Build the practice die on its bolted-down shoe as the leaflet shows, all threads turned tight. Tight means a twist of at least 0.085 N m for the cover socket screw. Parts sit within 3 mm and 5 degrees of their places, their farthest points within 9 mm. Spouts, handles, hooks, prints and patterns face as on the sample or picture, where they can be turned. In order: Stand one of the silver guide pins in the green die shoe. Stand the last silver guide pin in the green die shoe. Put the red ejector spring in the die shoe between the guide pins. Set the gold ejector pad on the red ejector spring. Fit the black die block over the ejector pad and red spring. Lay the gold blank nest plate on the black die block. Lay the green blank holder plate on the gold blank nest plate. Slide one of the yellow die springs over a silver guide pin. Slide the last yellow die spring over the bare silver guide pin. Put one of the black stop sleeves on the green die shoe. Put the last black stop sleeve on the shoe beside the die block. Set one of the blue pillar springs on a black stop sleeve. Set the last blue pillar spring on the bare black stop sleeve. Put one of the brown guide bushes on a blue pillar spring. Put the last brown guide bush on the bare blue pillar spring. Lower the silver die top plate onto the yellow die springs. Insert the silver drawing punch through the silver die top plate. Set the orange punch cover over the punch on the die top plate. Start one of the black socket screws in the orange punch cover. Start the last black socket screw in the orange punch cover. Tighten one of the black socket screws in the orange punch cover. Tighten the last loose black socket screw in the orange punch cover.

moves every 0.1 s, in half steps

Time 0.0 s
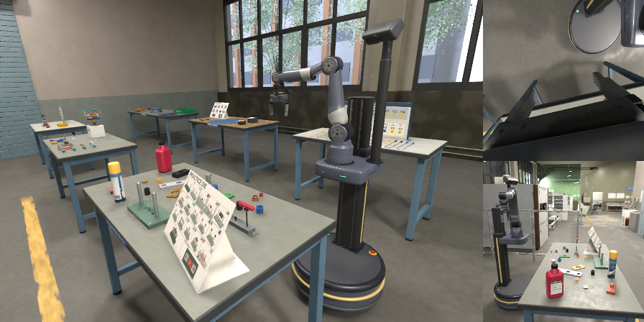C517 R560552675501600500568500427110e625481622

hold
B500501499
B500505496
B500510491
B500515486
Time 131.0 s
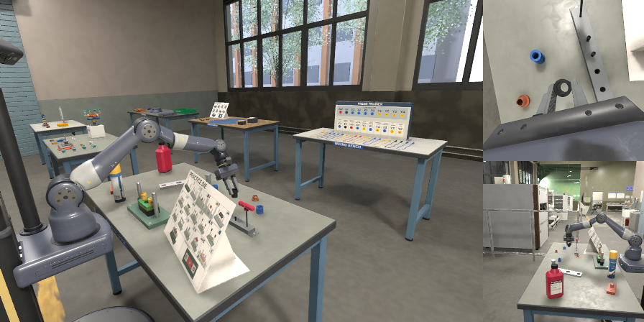C517 R487622529532587464426500433029e403540510

R396460474
R394464472
R396466472
R394466472
R394466474
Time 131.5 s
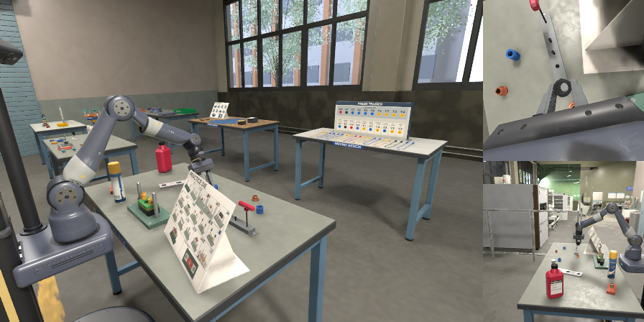C517 R458613522532587464426500433029e383516502

R396466474
R394466474
R396466474
R396466474
R398466474
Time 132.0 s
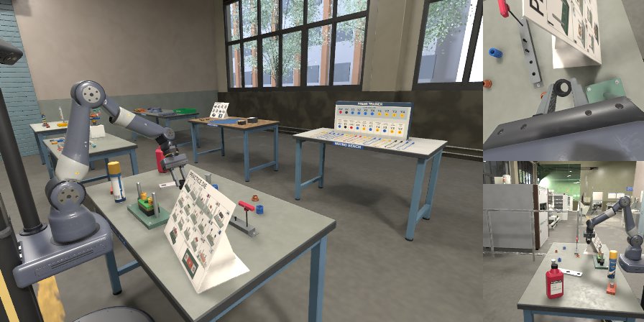C517 R430604516532587464426500433029e362503492

R396466474
R396466474
R406470476
R418478480
R444498486
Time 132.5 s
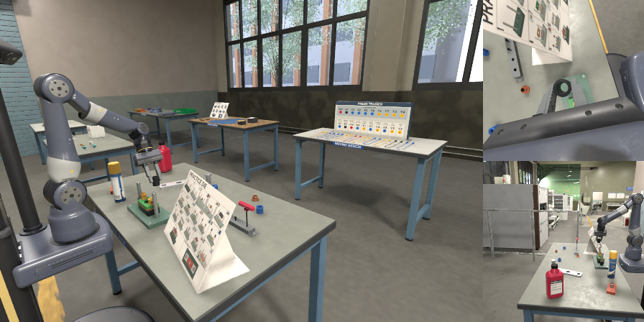C517 R405597509533587464426500433029e343497477

R468514492
R488516498
R498510500
R500504500
hold
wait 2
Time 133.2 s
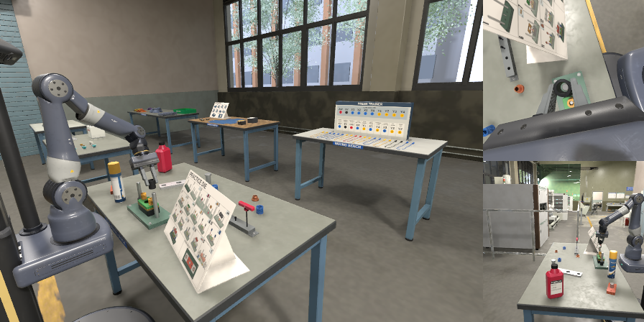C517 R402600509532587464426499433029e343497476

hold
R502500500
hold
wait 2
R502514500
R502526500500498500500
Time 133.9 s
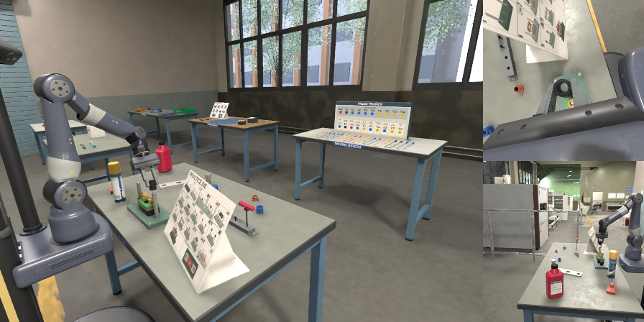C517 R402602509532588464426499433029e343497477

R500526500
R500520498
R500524498
R500534500
R500548500
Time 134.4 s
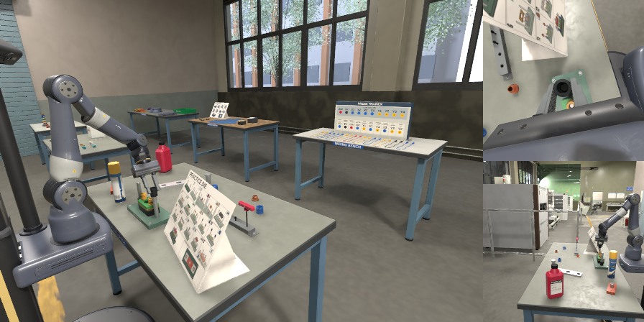C517 R402610509532587464426499433029e347498482

R500556498
R500560498
R500560498
R500560500
R500558500
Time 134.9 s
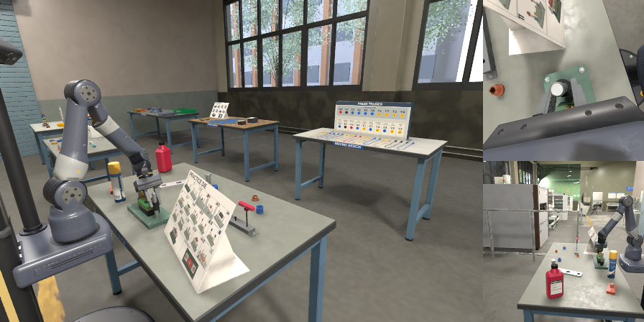C517 R402627509532588464426499433029e356502494

R500552500
R500542498
R500526498
R500514500
hold
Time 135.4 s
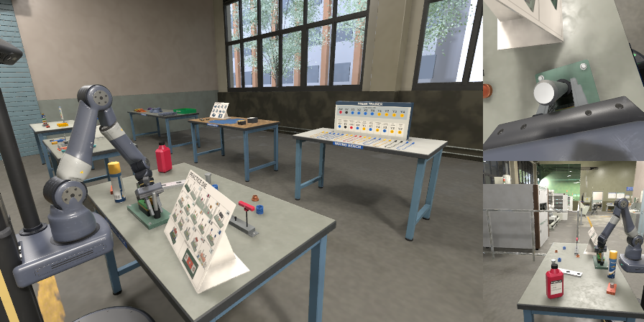C517 R402635509532587464426499432029e362506502

hold
hold
R500500498502500502510
R500500498502500502509
R500500500500500500500
hold
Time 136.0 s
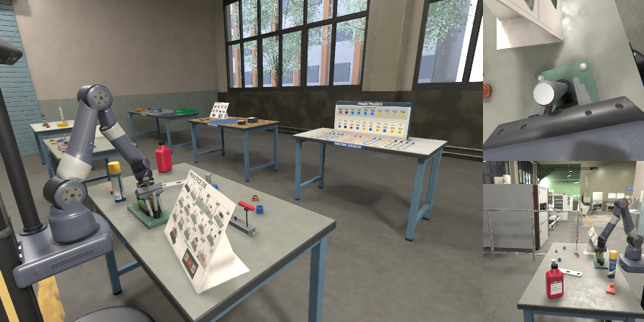C517 R402635509532588464426499432038e362506502

R500494500
R500474498
R500452498
R500434498
R500424498
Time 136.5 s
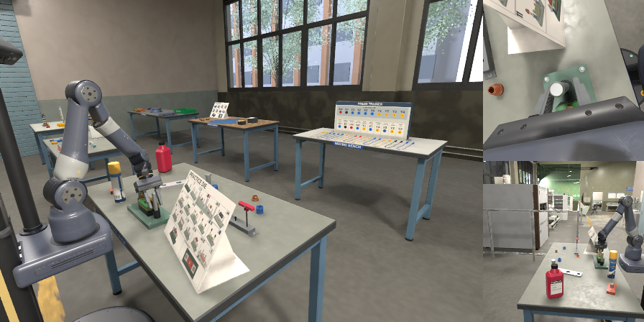C517 R402624509532588464426499432038e357502495

R500418498
R502420500
R516424506
R532434516498498498500
R560468532496496494500
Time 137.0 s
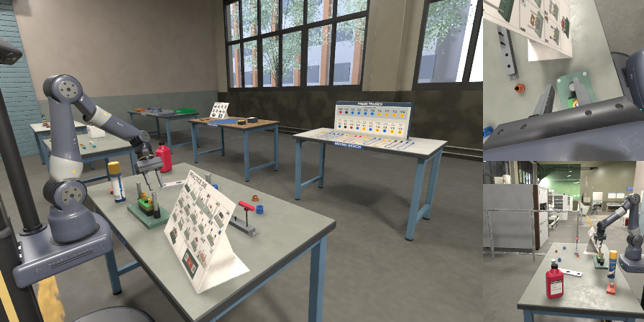C517 R407604512534587464427500432038e347498482

R582502544494494492510
R596518548492494492500
R600520546492494492500
R602520540494494492500
R604520532494492490500
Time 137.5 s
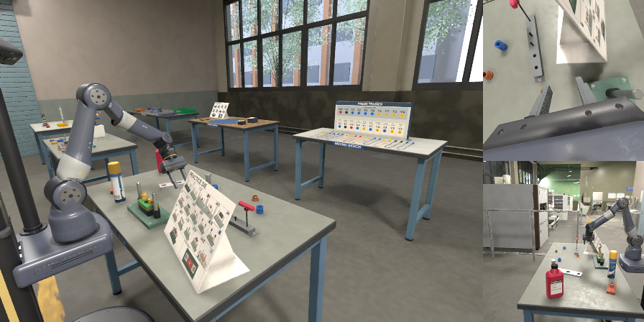C517 R434609524541582460431500428048e363505498

R604520526494492490500
R604520520494492490500
R606520512494492490500
R608520506494492490500
R610520500494492490500
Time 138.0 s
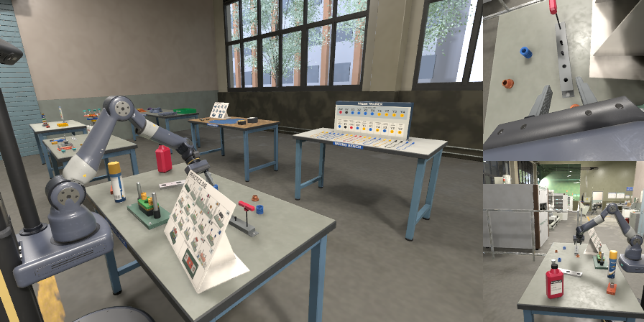C517 R462615528550576458436500423048e380517507

R608520494494492492500
R610520488494492492500
R606518486494492490500
R608518486494492490500
R608518488494492490500
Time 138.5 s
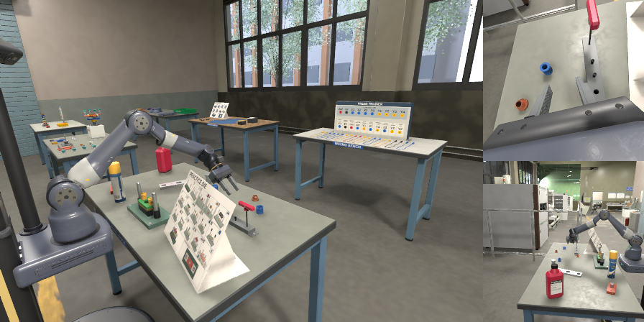C517 R492620525558570457441500419048e396532510

R610518488494492490500
R606518486494492490500
R592520488494494492500
R576520490496494492500
R550526494
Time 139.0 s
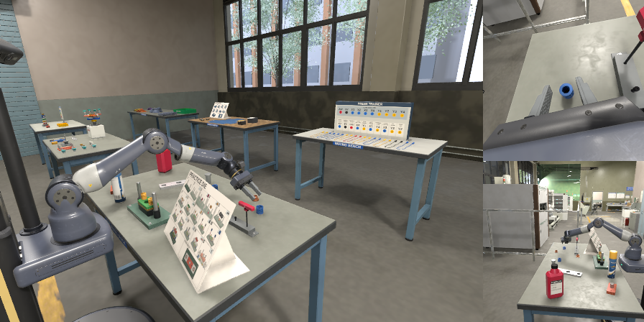C517 R517626521565563457445499416048e410551510

R524526496498498496500
R508520500498498498500
R502510502
R500504500
hold
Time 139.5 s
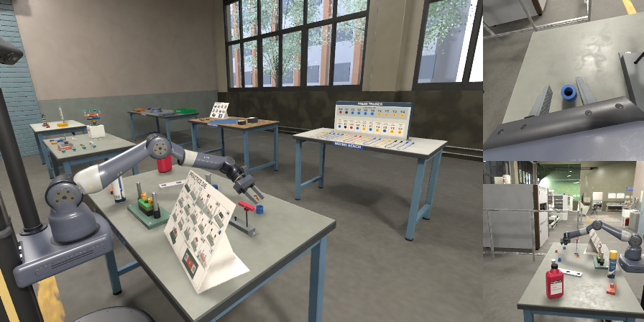C517 R519630521565562457446499416048e412557510

hold
hold
hold
R496498498
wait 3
R496518496
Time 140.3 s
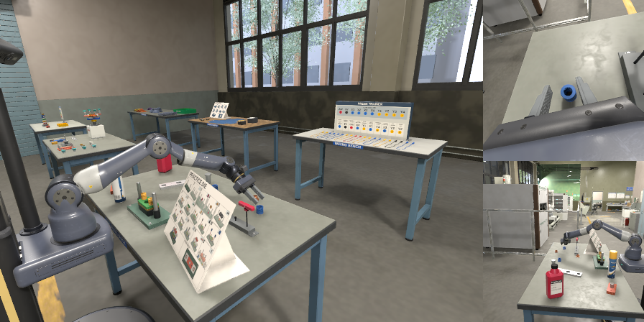C517 R518630521566562457446499416048e412557510

R496536494
R498546496
R498540498
R498530498
R498516498
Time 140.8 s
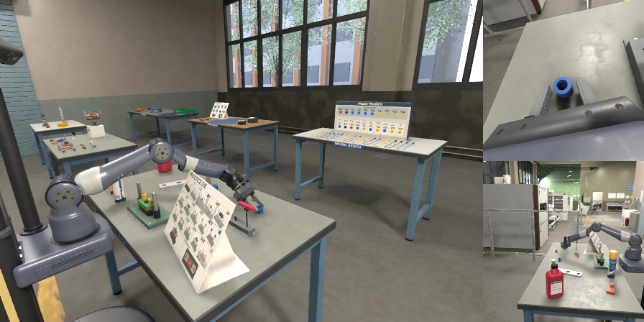C517 R518641521565562457446499416048e414562511

hold
hold
R498498500500502500477
hold
hold
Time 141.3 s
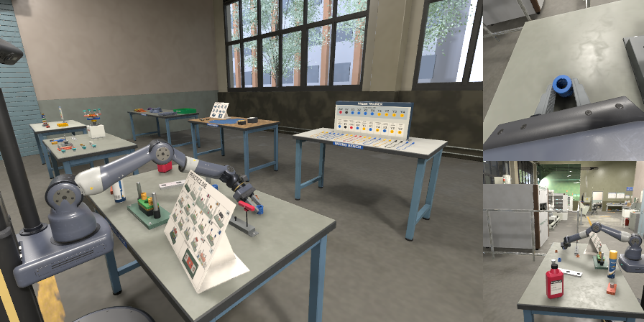C517 R518641521565562457445499416033e414563511

hold
R500492498
R500472498
R498448500
R492428502
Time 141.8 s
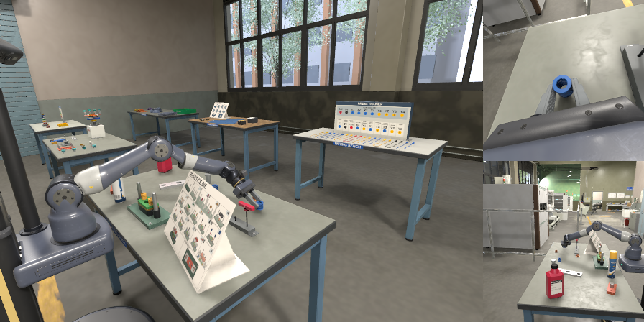C517 R518634521565562457446499416033e413560510

R480420504
R446432514500504500500
R412456526500506500500
R398468528500506500500
R394472524500508500500
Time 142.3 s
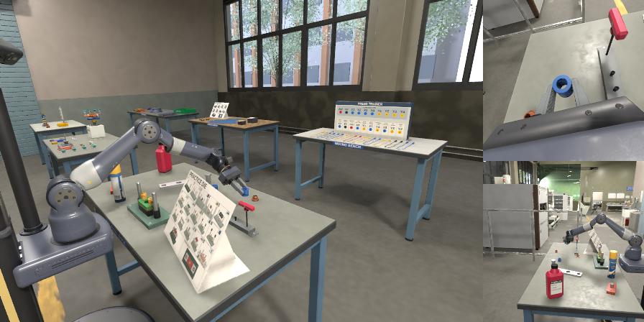C517 R499620527564562455443499418033e402541512

R392474518500508500500
R388474512500508500500
R388472504500508500500
R388472498500508502500
R390472492500508502500
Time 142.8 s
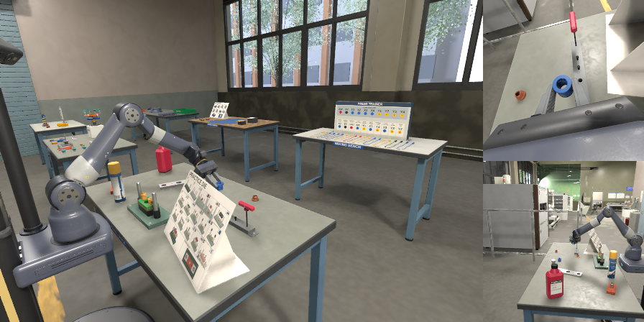C517 R469612529561562451438499422033e386524513

R392474484500508500500
R392474476500508500500
R392472472500508502500
R392472466500508502500
R394472462500510500500
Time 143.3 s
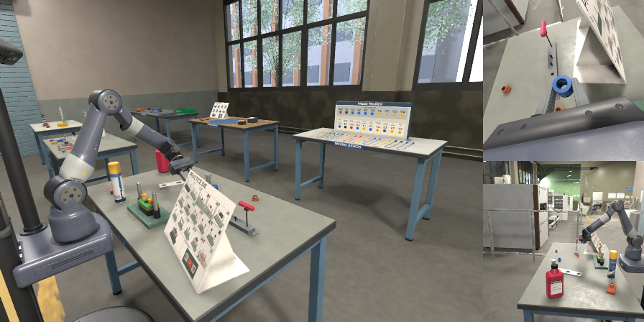C517 R440605522558562447433500426033e369511507

R396474462500510500500
R396474462500508500500
R396474462498508502500
R396474462500508502500
R404478466500508500500
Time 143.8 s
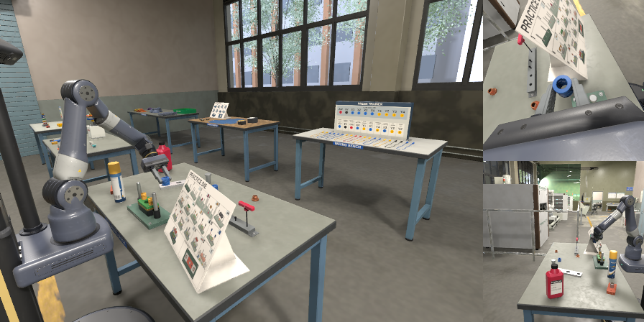C517 R413598513554562443428500431033e353502496

R418484470500506500500
R444502480
R468516488500504502500
R488518494
R496512498
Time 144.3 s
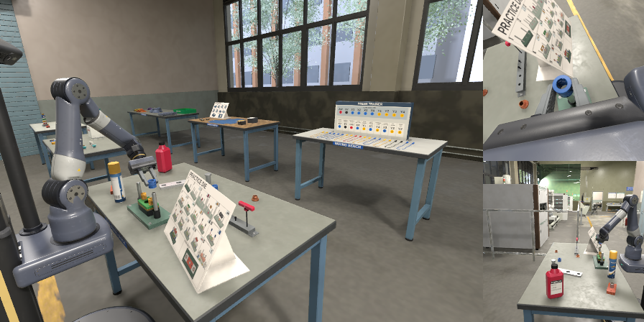C517 R402599509552562442426499433033e347500492

R500506498
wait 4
R500500500
hold
R502500498
R502500498
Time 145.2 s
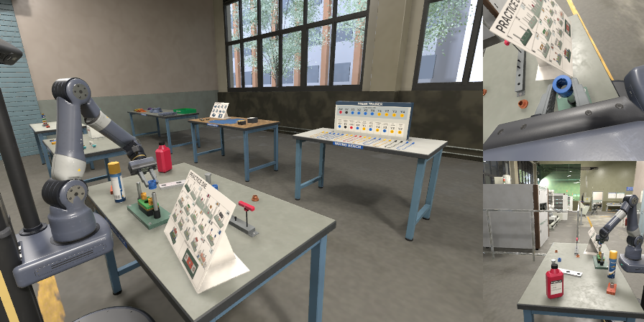C517 R402600509552562442426499433033e348500492

hold
hold
R500514500
R500528500498500498500
R500528500
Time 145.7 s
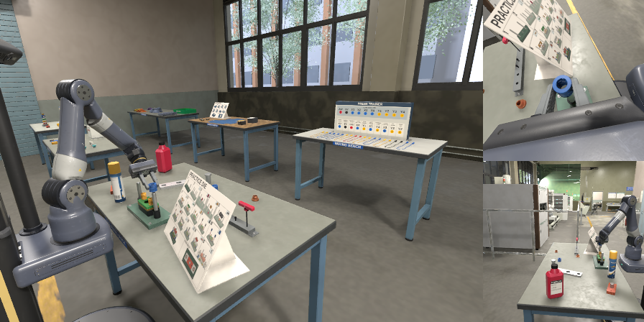C517 R402604510552561441426499433033e349501495

R500522498
R500532498
R500546498
R500558498
R500562498
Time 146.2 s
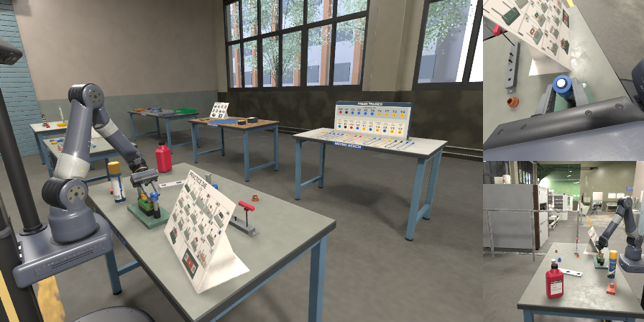C517 R402616509552561441426499433033e353505505

R500562498
R500552500
R500534500
R500518498
R500506498
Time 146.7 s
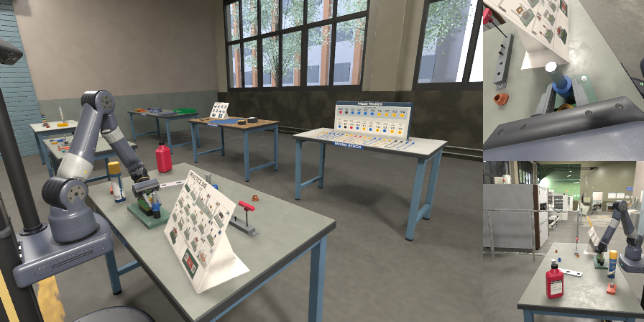C517 R402626509552561441426499433033e358511515

hold
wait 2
R500500498500500502510
R500500498500500502509
hold
hold
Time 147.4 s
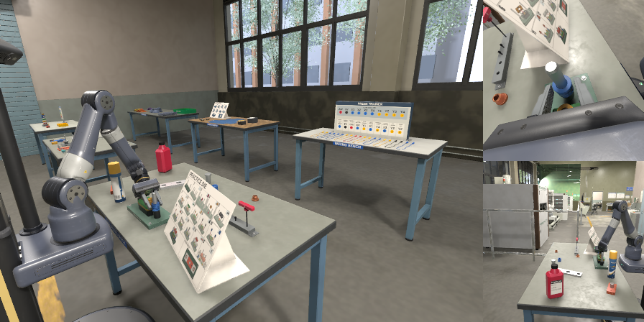C517 R402626509552562441426498433042e358511515

R500494498
R500474498
R500450498
R500430498
R502420502
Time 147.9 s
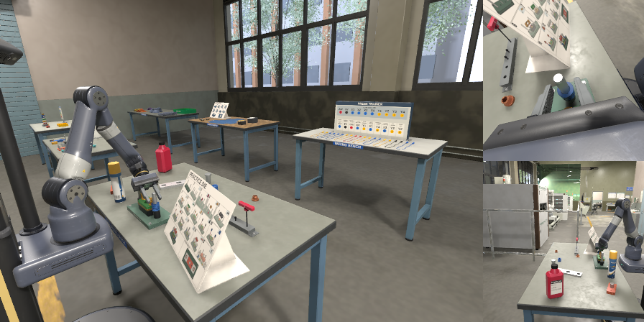C517 R402617509552562441426499433042e354506506

R510424514502496502500
R522438530504494506500
R542472556508490510500
R558508580510486514506
R564526590510484516500
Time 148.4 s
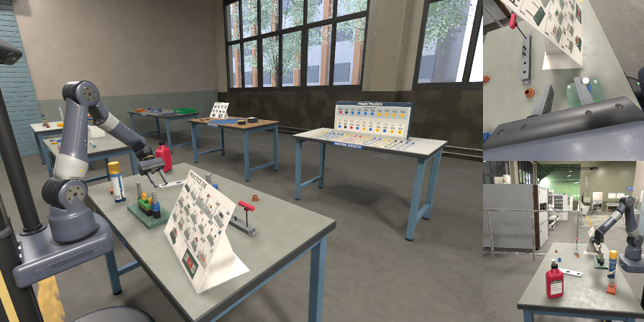C517 R410606521551569449431497428044e353503500

R564528590510484518500
R566528592512484518500
R564528592514484518500
R564528592514482518500
R564526592512482516500
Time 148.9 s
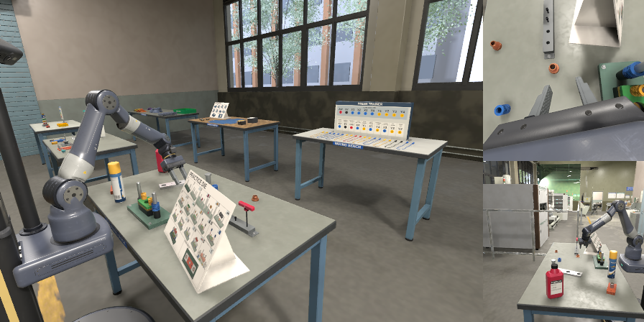C517 R428613546545582463443494418048e365512512

R562526592512482516500
R562528592512484518500
R562528592512484518500
R562526590514484516500
R562526592514482518500
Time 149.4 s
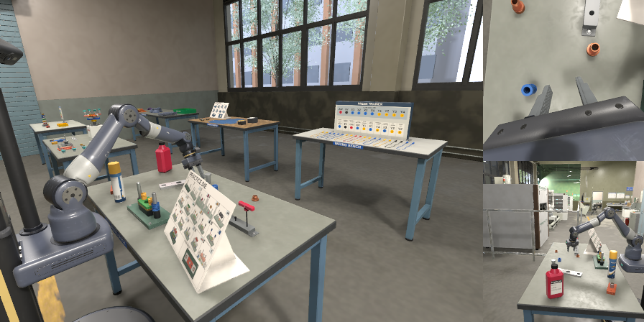C517 R445621571535591479457495410048e379528524

R560526588512482518500
R554526580512486514500
R546526568510488512500
R528528544508492508500
R514530522504496504500
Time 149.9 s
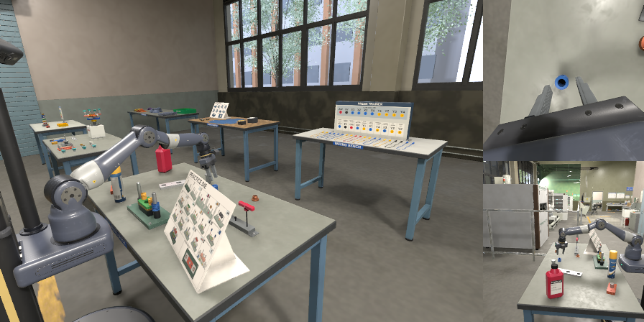C517 R459628591524597490468498405048e391551533

R506520508502498502500
R502514502
hold
hold
hold
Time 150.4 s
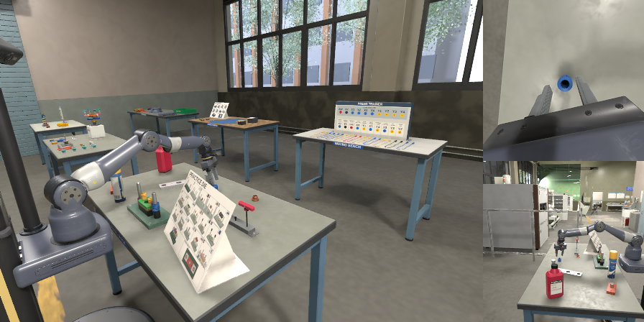C517 R459632592524597491469499405048e392555534

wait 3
R498496496
hold
R498498498
hold
R500502498
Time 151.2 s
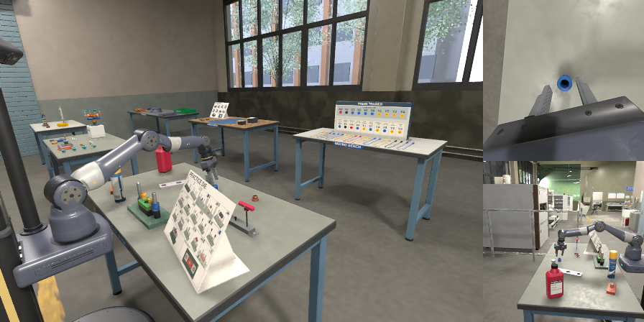C517 R459631592524597491469499405048e392555534

R500518498
R500536498502500500500
R500544498
R502540496
R500530496
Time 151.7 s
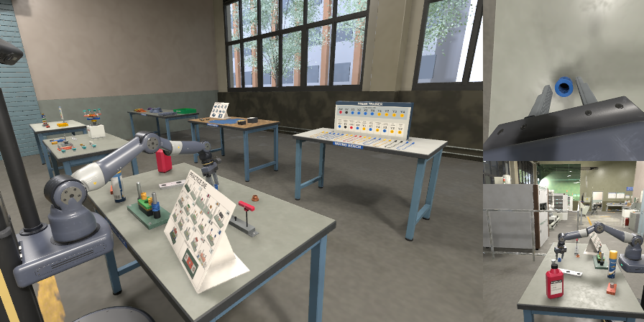C517 R459640592523597492469500405048e393558535

R500514498
hold
R500500498
R498500498500500500477
hold
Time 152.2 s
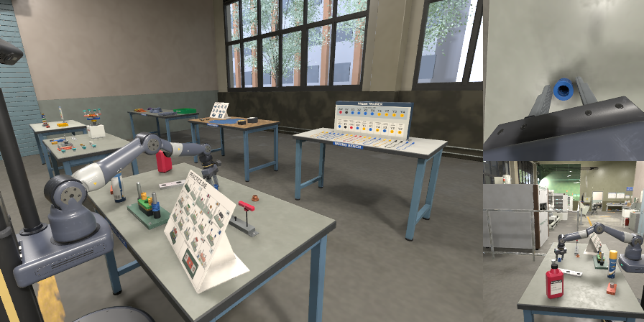C517 R459643592524597492469500405048e393559535

hold
hold
hold
hold
R500494498
R500474498
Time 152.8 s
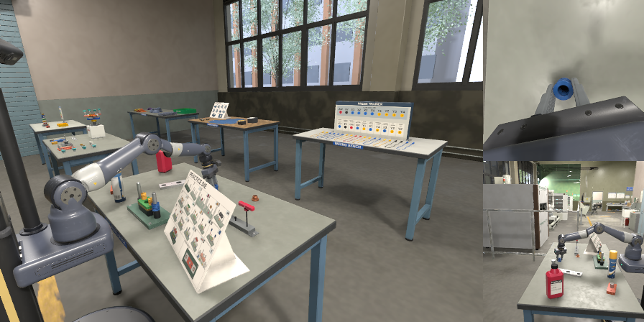C517 R459643592523597492469499405033e393559535

R500450498
R496430496
R488422490
R458432474
R430450458
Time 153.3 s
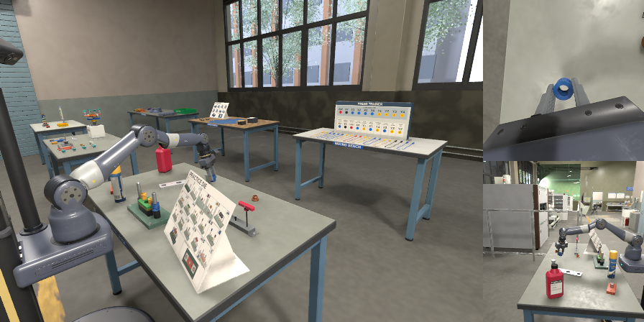C517 R456626590524597492469500405033e389546531

R414460450
R410466448
R412470446
R412470446
R410470446
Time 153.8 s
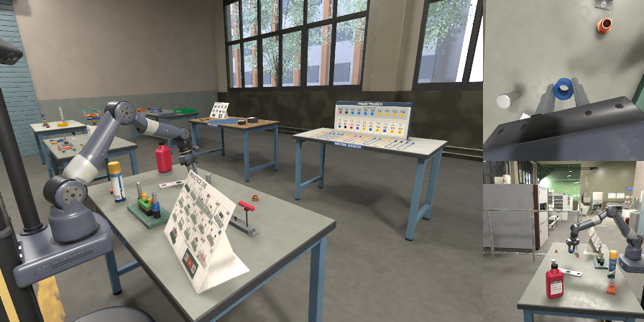C517 R432617576524597492469500405033e373521519

R410468448
R412470448
R410470446
R412470448
R412468448
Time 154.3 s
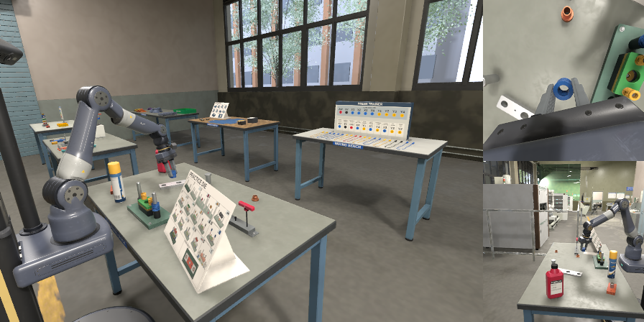C517 R407609562524597492470500405033e357506505

R410468448
R410468448
R412470448
R414470448
R422476454
